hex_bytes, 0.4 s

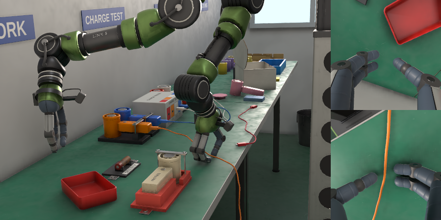R 107 462 1231, 1 100 0, -65 1 -76, 26, tips 0 -22 129, 12 21 131, -12 21 131. L -291 347 1086, 1 100 0, -1 0 -100, 24, tips 0 21 146, 12 -20 146, -12 -21 147. Base. Camera 1263, -1 24 97, 100 5 0

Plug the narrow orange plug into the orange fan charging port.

8017FD804800800800DE380082F8058007BC7FF8007C2802800800800800800800CE3800800800800800800800800800800800800
